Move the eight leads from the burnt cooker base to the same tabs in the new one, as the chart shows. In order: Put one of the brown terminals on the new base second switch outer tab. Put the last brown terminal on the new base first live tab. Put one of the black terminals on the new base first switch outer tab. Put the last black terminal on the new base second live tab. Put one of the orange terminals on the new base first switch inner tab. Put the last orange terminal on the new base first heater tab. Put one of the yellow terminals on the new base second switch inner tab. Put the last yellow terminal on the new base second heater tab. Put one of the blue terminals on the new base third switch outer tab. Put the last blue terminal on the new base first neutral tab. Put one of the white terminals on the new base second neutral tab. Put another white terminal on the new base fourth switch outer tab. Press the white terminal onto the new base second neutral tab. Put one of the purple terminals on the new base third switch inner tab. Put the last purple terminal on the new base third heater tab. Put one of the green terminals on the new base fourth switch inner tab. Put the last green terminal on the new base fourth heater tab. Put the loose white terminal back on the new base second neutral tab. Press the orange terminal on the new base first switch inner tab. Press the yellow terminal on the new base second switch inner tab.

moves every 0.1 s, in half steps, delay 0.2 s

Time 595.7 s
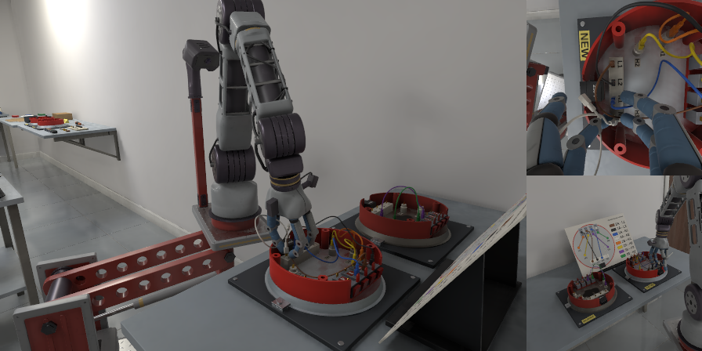C516 R511588419510597520569507428076t519424646i518517647m482517646r482493647e484467478

Rm500503502r500488499
Rm500502501r500487500
Rr500493501
Rm500499499r500493502
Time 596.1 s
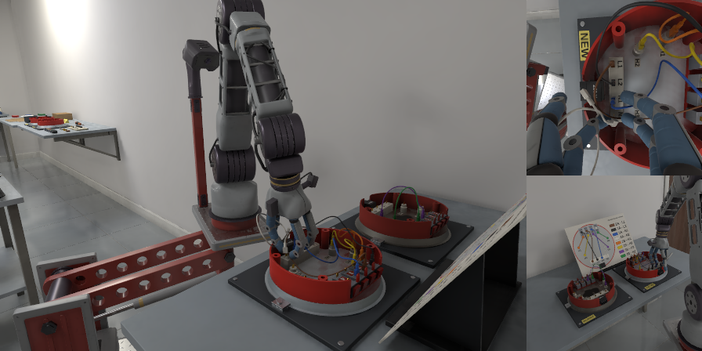C516 R511587419510597520569507428076t519424646i518517647m482519647r482485645e484467478

Rr500495504
Rr500496504
Rr500497504
Rr500499502
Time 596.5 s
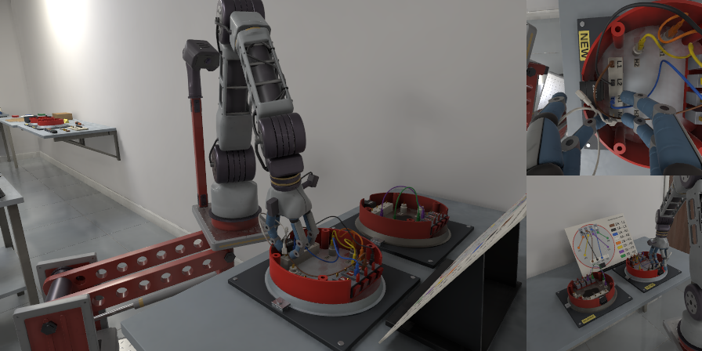C516 R511587419510598520569507428076t519424646i518517647m482518646r482483648e484467478

Rr500501500
Rr500501497
Rr500500496
Rr500498496
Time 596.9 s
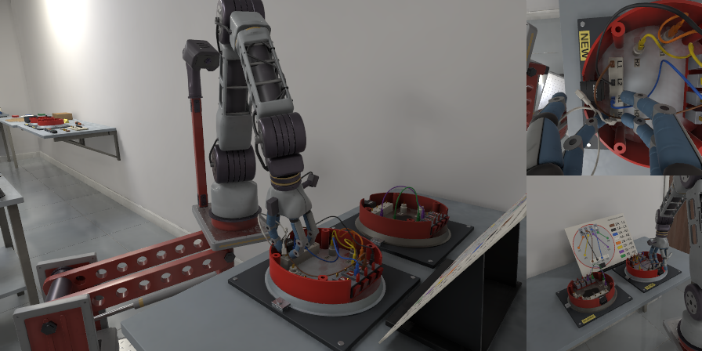C516 R511587419510598520569508428076t519424646i518517647m482518646r482484648e484467478

Rr500498496
R498498500505500495500r500498499
R498496498512498490500r500498502
R495496497516498487500r500501504
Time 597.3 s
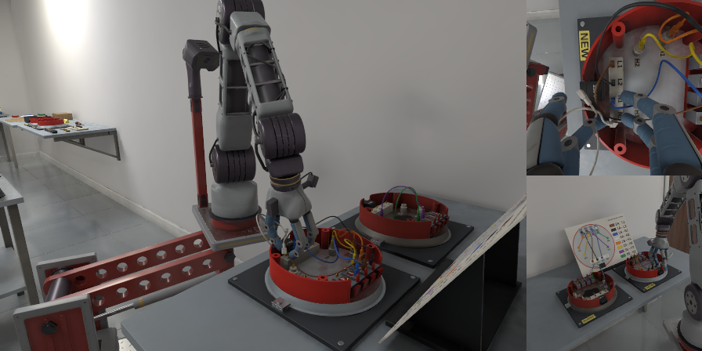C516 R511587419511597521569508428076t519424646i518517647m482518646r482484643e484467477

R497498496518500487500r500505503
R498498498512500490500r500507502
Rr500504502
R498500500502500500500r500499500
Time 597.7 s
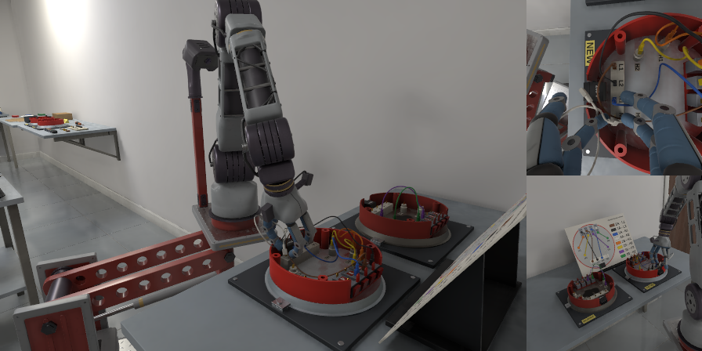C516 R511586419520593532570510430076t519424646i518517647m482518646r482487647e482470471

Rr500496499
hold
Rr500495499
Rr500493500
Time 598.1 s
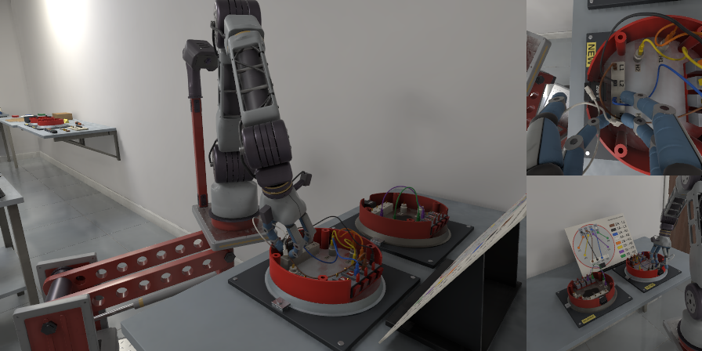C516 R511586419520592533570510430076t519424646i518517647m482518646r482486647e482470471

Rr500492500
R500500500r500491501
Rr500492502
Rr500493504
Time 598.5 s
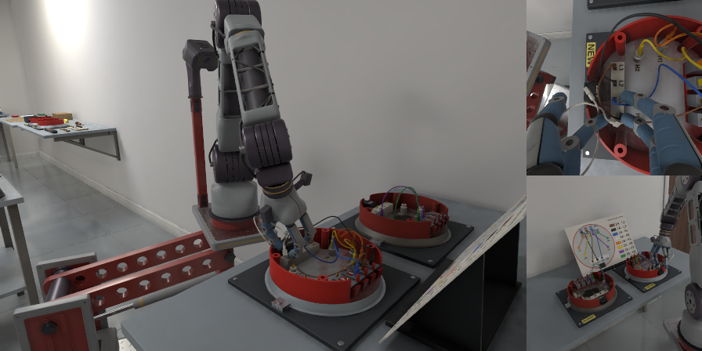C516 R511586419520592533570510430076t519424646i518517647m482518646r482483645e482470471

Rr500496504
Rr500499504
Rr500500503
Rr500501501
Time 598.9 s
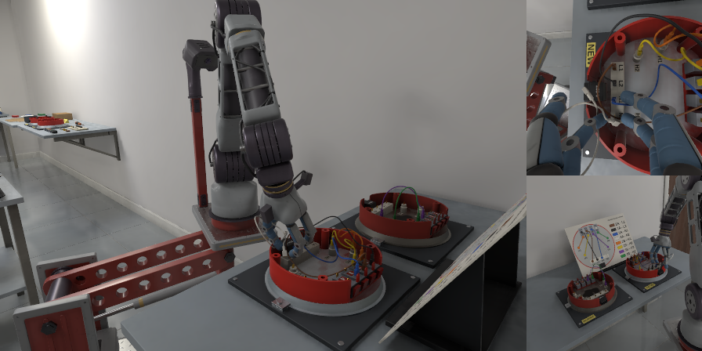C516 R511586419519592533570510430076t519424646i518517647m482518646r482482648e482470471

Rr500502498
Rr500500496
Rr500496497
Rr500494497
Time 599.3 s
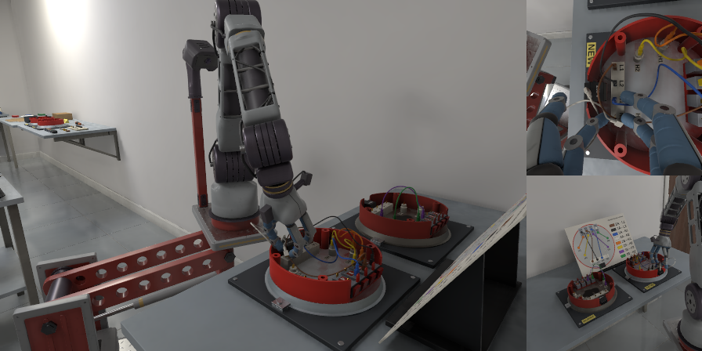C516 R511586419519592533570510430076t519424646i518517647m482518646r482486647e482470471

Rr500494498
Rr500494500
Rr500495503
Rr500500504
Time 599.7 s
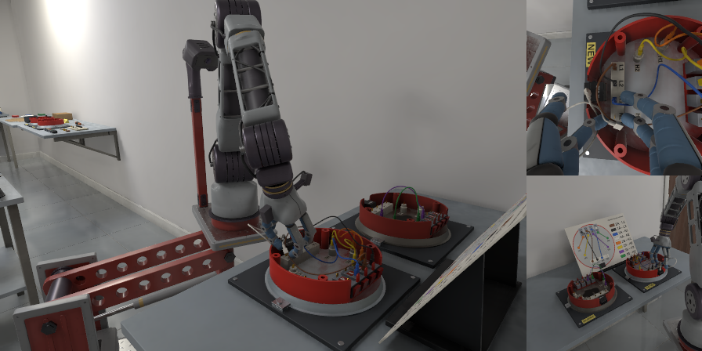C516 R511586419520592533570510430076t519424646i518517647m482518646r482483644e482470471

Rr500506503
Rr500509502
Rr500508502
Rr500501500
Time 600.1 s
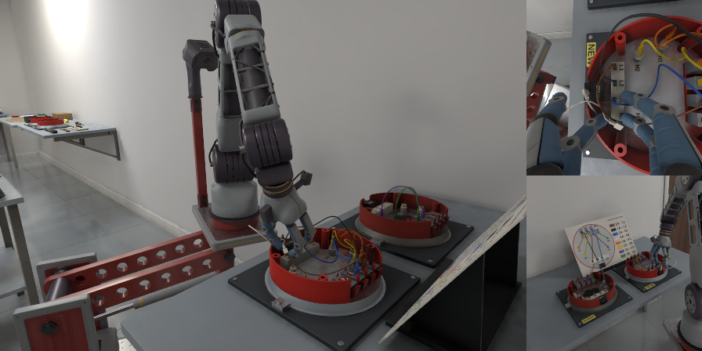C516 R511586419519592533570510430076t519424646i518517647m482518646r482487647e482470471

Rr500496499
Rr500494499
Rr500495499
hold
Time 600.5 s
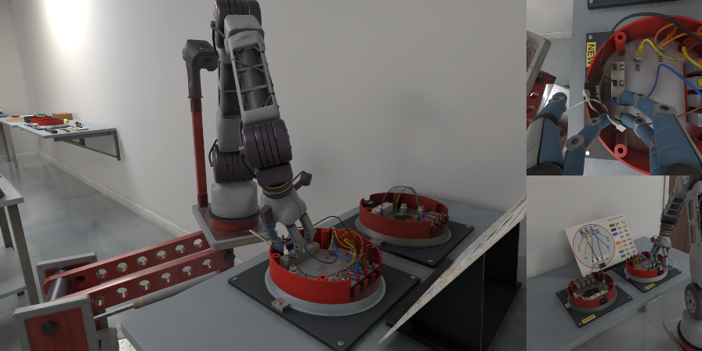C516 R511586419520592533570510430076t519424646i518517647m482518646r482487647e482470471

Rr500497500
Rr500495500
Rr500494501
Rr500494501
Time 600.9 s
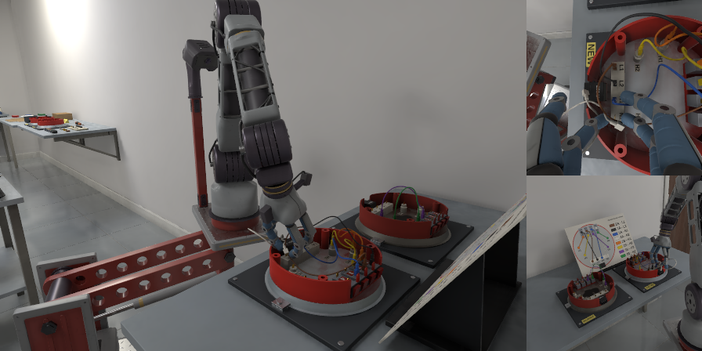C516 R511586419520592533570510430076t519424646i518517647m482518646r482485646e482470471

Rr500494502
hold
Rr500494503
Rr500495503
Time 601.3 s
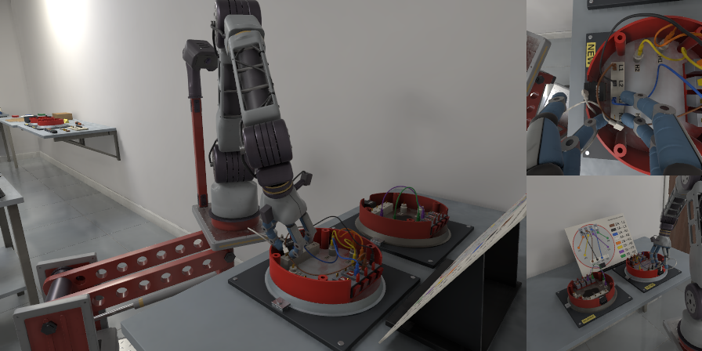C516 R511586419520592533570510430076t519424646i518517647m482518646r482483646e482470471

Rr500496503
Rr500497502
Rr500498500
Rr500499499
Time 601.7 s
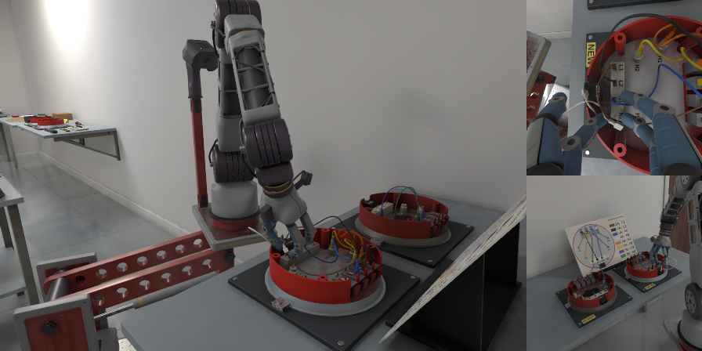C516 R511586419519592533570510430076t519424646i518517647m482518646r482483648e482470471

Rr500500497
Rr500500496
Rr500499497
hold
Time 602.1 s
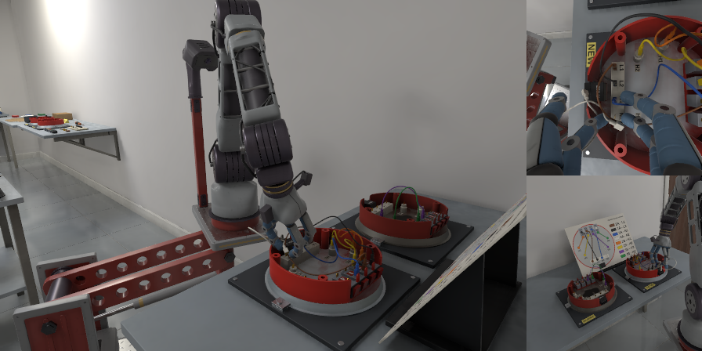C516 R511586419519592533570510430076t519424646i518517647m482518646r482484645e482470471

Rr500498502
Rr500499504
Rr500503503
Rr500504503
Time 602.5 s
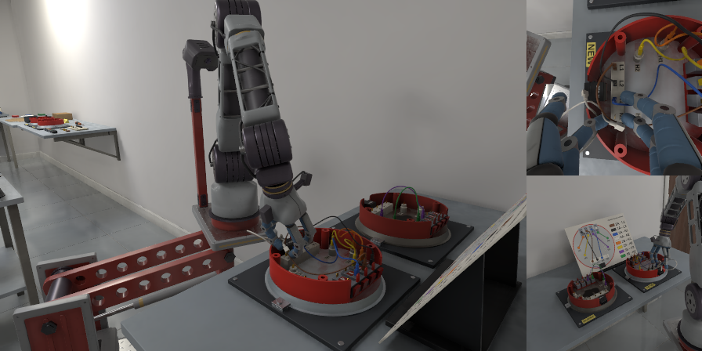C516 R511586419520592533570510430076t519424646i518517647m482518646r482484645e482470471

Rr500502503
Rr500499501
Rr500498499
Rr500494497
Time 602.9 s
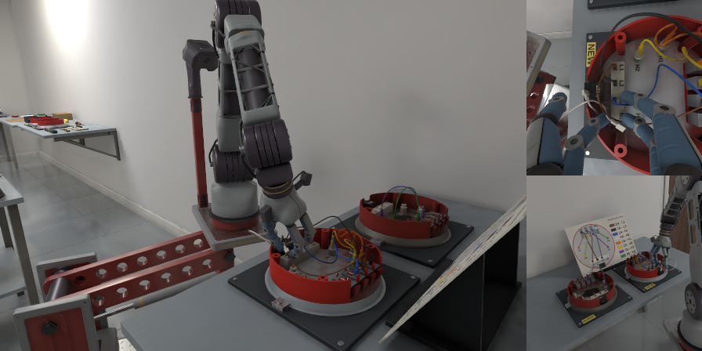C516 R511586419520592533570510430076t519424646i518517647m482518646r482486649e482470471

Rr500495497
hold
Rr500496500
Rr500496502
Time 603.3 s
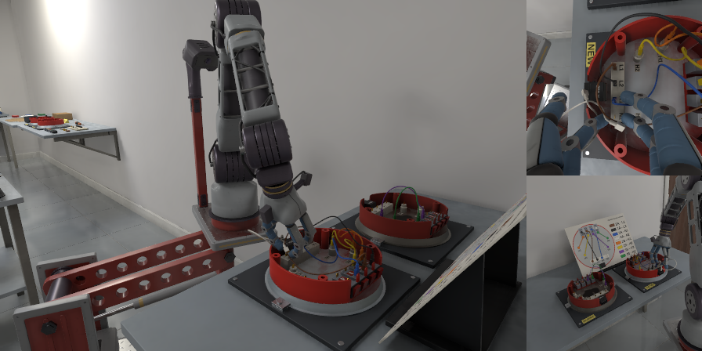C516 R511586419520592533570510430076t519424646i518517647m482518646r482484645e482470471

Rr500496504
Rm500508500r500498504
Rm500517500r500499504
Rm500517500
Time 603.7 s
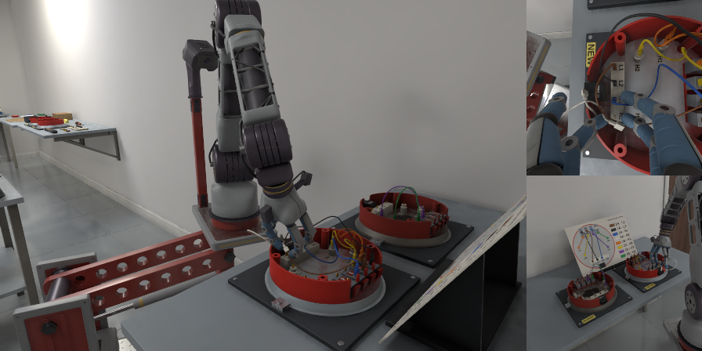C516 R511586419519592533570510430076t519424646i518517647m482519646r482483647e482470471

Rr500499501
Rr500499499
Rr500498497
Rr500495497
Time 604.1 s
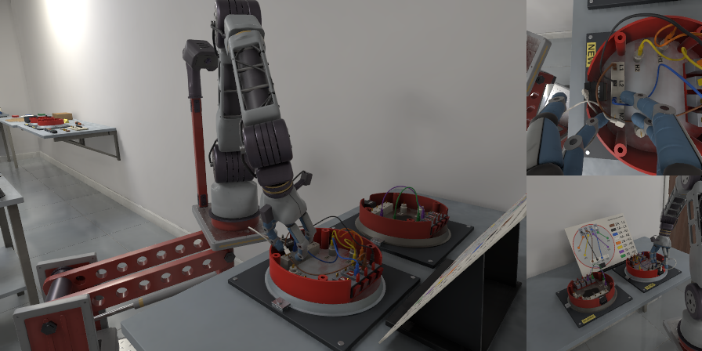C516 R511586419519592533570510430076t519424646i518517647m482535646r482484649e482470471

Rr500493497
Rr500493498
Rr500494500
Rr500495504
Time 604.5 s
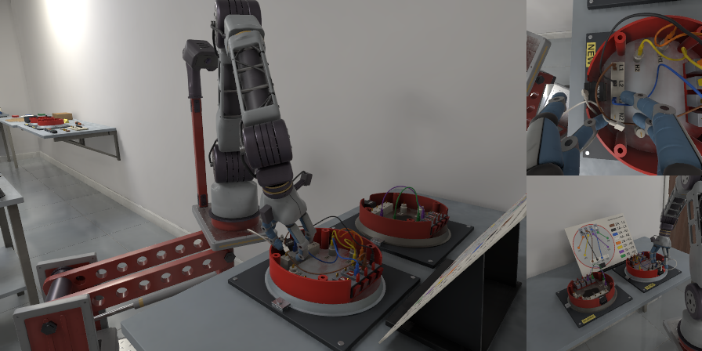C516 R511586419520592533570510430076t519424646i518517647m482536646r482483644e482470471

Rr500501504
Rr500507503
Rr500509502
R498498502r500507502
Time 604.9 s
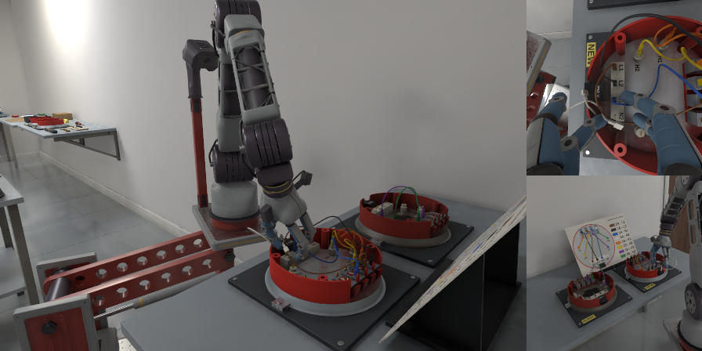C516 R511586419519592533570510430076t519424646i518517647m482536646r482484647e482470471

R494494503r500500501
R490490504r500496499
R489488506r500495498
R491488506r500496499
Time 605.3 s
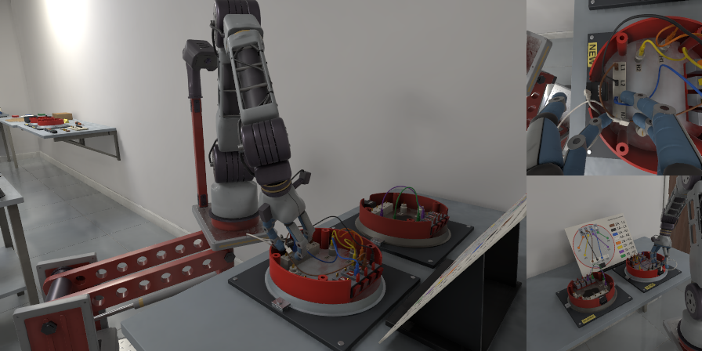C516 R510585419520592533570510430076t519424646i518517647m482536646r482488648e482469472

R491488506
R489486506
R491486506r500497500
R492486503r500499500
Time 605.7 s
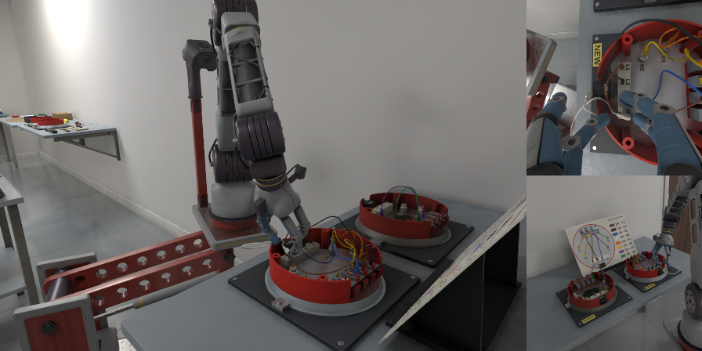C516 R507582421520592533570510430077t519424646i518517647m482536646r482485647e480468475

R494486503r500499500
R496484503
R498486502
R498492502
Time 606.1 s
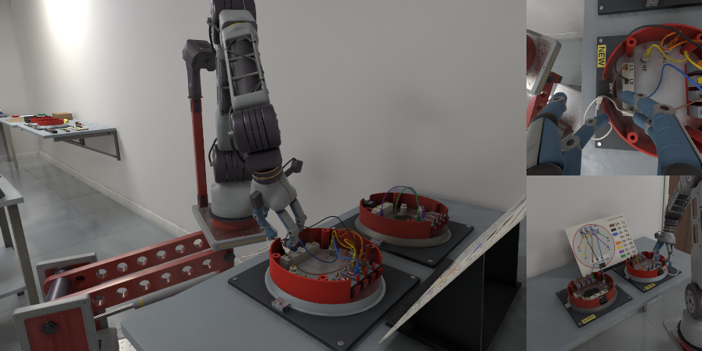C516 R506579421520592533570510430076t519424646i518517647m482536646r482484647e480467477

hold
hold
hold
hold
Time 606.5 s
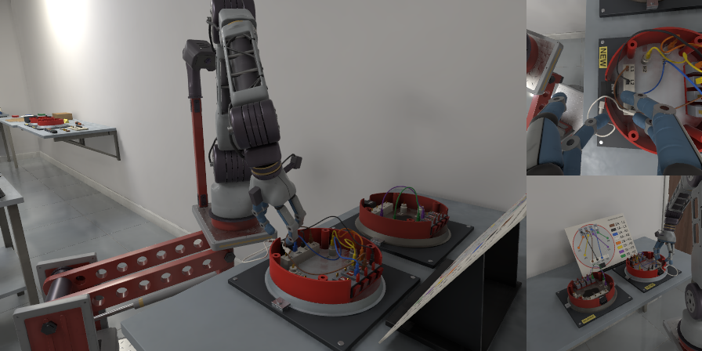C516 R506578422520592533570510430076t519424646i518517647m482536646r482484647e479467478

hold
hold
hold
hold
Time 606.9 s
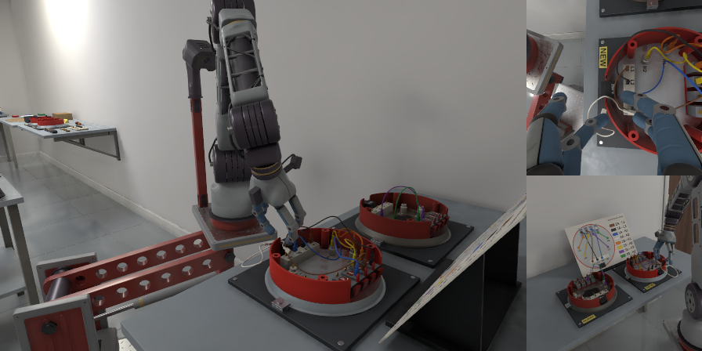C516 R506578422520592533570510430076t519424646i518517647m482536646r482484647e479467478

hold
hold
hold
hold
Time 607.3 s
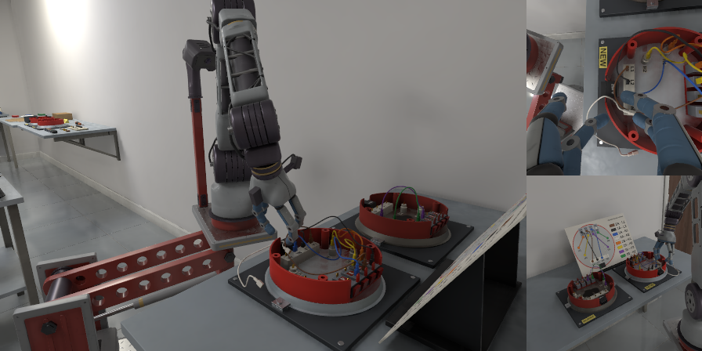C516 R506578422520592533570510430076t519424646i518517647m482536646r482484647e479467478

hold
hold
hold
hold
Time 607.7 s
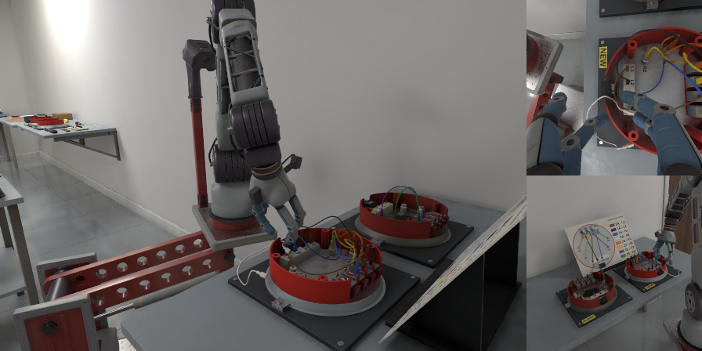C516 R506578422520592533570510430076t519424646i518517647m482536646r482484647e479467478

hold
hold
hold
hold
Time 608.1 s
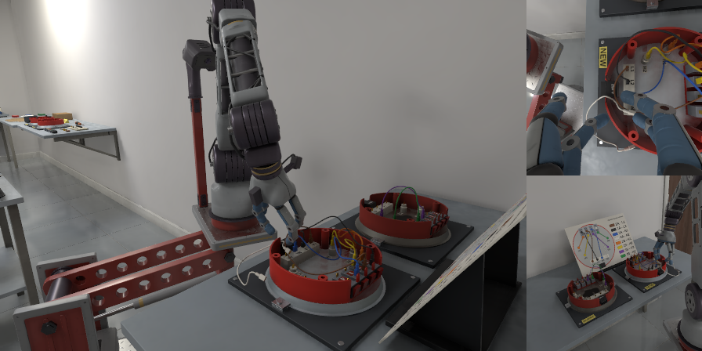C516 R506578422520592533570510430076t519424646i518517647m482536646r482484647e479467478

hold
hold
hold
hold
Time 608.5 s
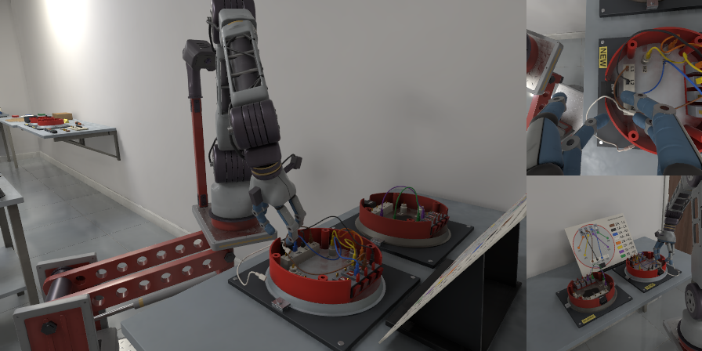C516 R506578422520592533570510430076t519424646i518517647m482536646r482484647e479467478

hold
hold
hold
R496496499500508498500
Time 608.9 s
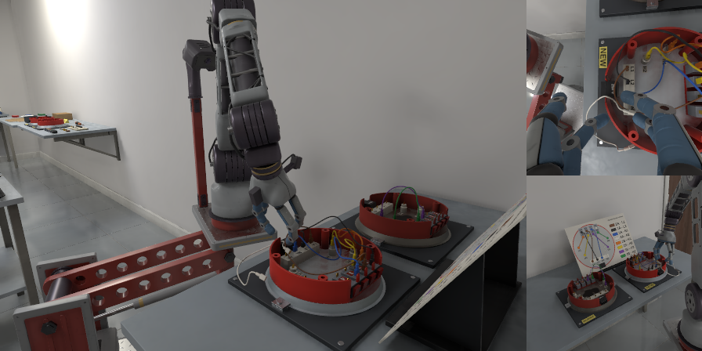C516 R506578422520592533570510430076t519424646i518517647m482536646r482484647e479467478

R492490499499516494500
R488486500500524490500
R484484501500530490500
R482484499500532488500
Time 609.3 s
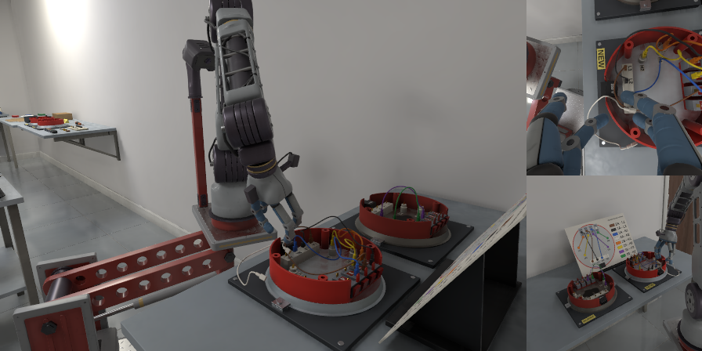C516 R505576421527591530563507422076t519424646i518517647m482536646r482484647e477466480

R479486498500534488500
R474494492500534488500
R468502489498534488500
R460506483498534490500
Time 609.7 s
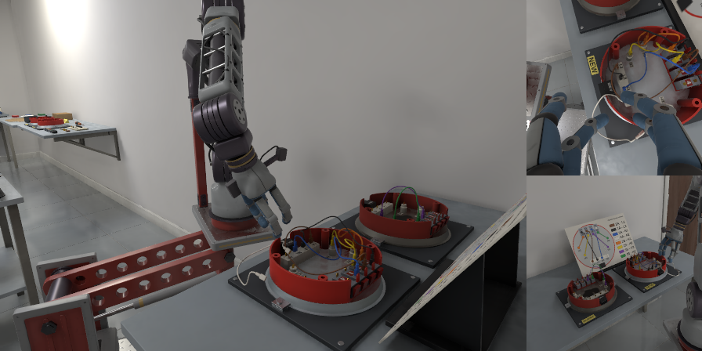C516 R500574420542588522541503409076t519424646i518517647m482536646r482484647e473464484

R458512481500532490500
R456516479500532488500
R456514479500534488500
R455514477500534488500
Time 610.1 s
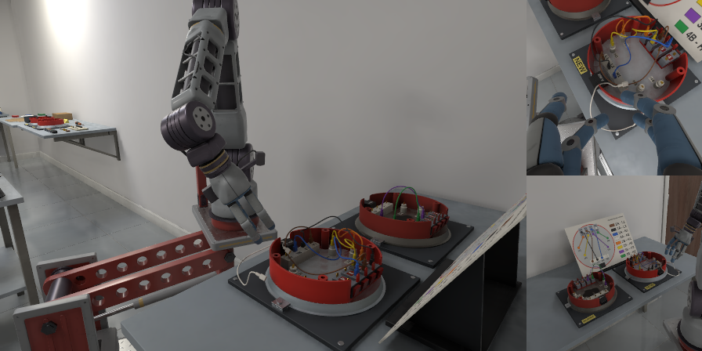C516 R492576416553584509517500402076t519425646i518517647m482536646r482484647e468464484

R455516477498534490500
R458516479498534490500
R460514481500532490500
R464512482500526490500
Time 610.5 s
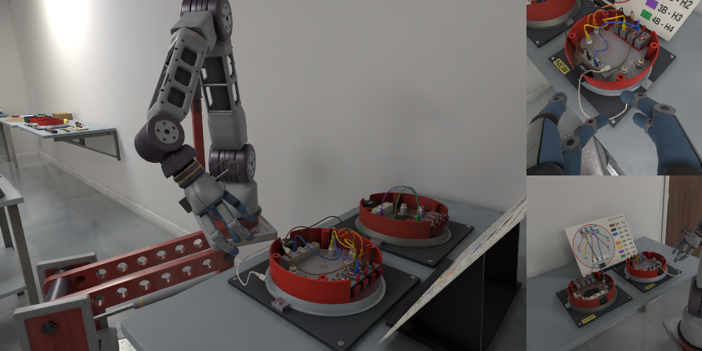C516 R482579410561579494491499400076t519425646i518517647m482536646r482484647e462465482

R473508486499520492500
R487504494
R498502498500504500500
hold
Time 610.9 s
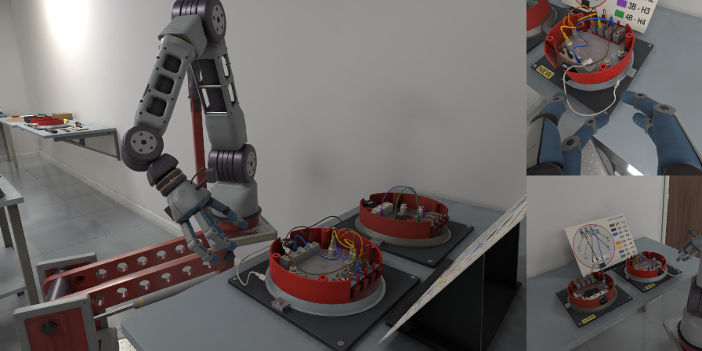C516 R476581407564575485477500403076t519425646i518517647m482536646r482484647e459466480

R500500500
Rt500507501i500498500m500490500r500502500
Rt500518503m500484501
Rt500539506m500484501
Rt500549501m500487500
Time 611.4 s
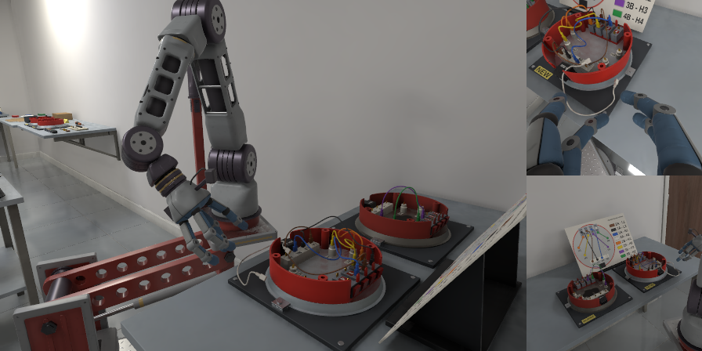C516 R476581407563576484476500403072t519428647i518516647m482532647r482484647e459466480

Rt500542496
hold
hold
hold
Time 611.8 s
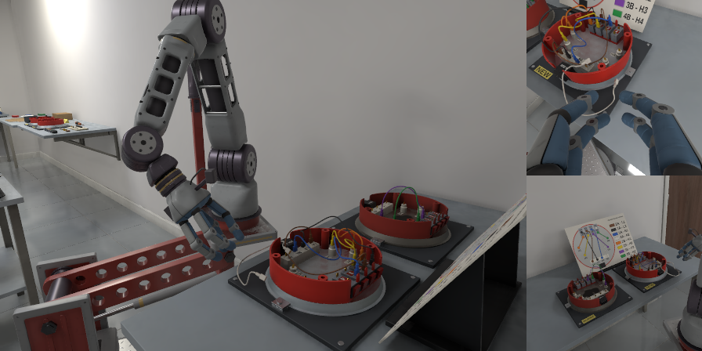C516 R476581407563576484476500403019t519480648i518515647m482517647r482486647e459466480

Rt500501500
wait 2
R507502503497504507500
R513506504492508512500
R519508505489512518500
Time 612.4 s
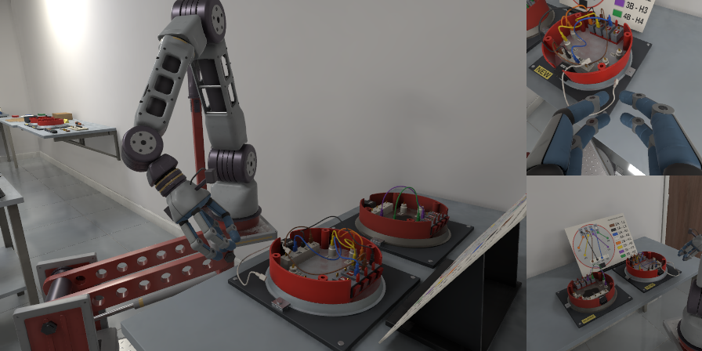C516 R477581407562577483475499403014t519486646i518515647m482516647r482486647e460466481

R523510506486514523500
R528510507484516523500
R526510508484518523500
R525512506486516523500
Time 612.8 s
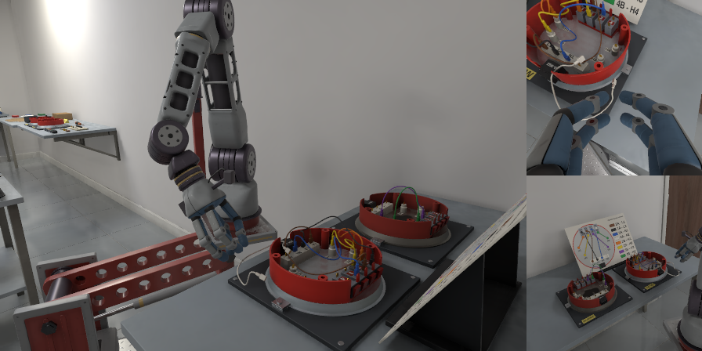C516 R481583408547582469466484407014t519486646i518515647m482516647r482486647e466462491

R523514504487514520500
R518518499491510516500
R515522495495506509500
R512526490
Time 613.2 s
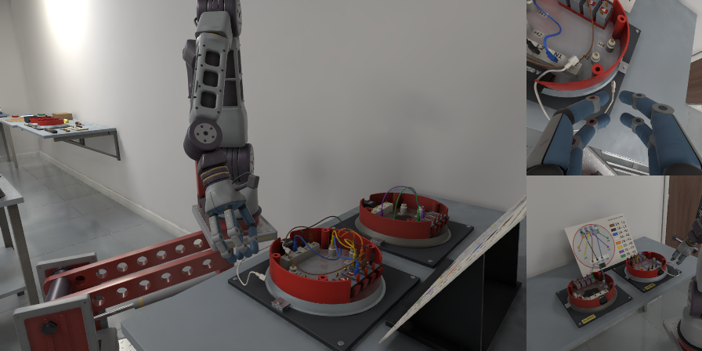C516 R486586408531585457460470413014t519486646i518515647m482516647r482486647e471461496

R510526488
R508522488498500500500
R505516491
R501508496
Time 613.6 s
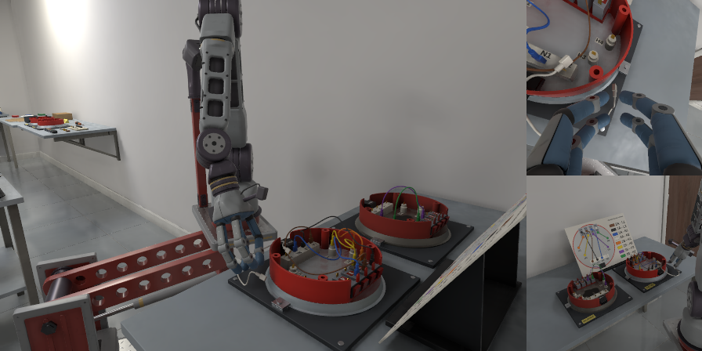C516 R488592406529585456460469414014t519486646i518515647m482516647r482486647e472462490

hold
hold
R504504497
R505510493
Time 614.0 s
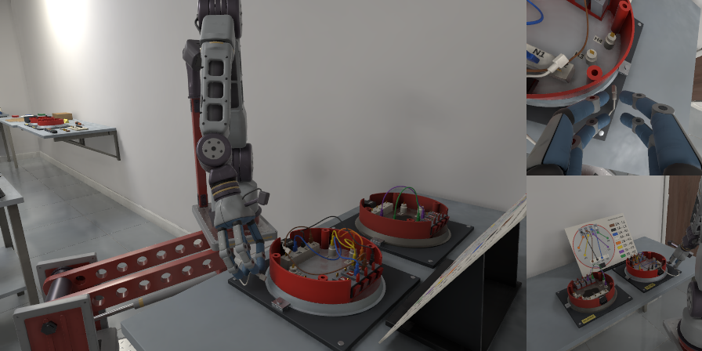C516 R488593405529585455460468414014t519486646i518515647m482516647r482486647e472463489

R505514491
R505514491
R505514491
R505510493
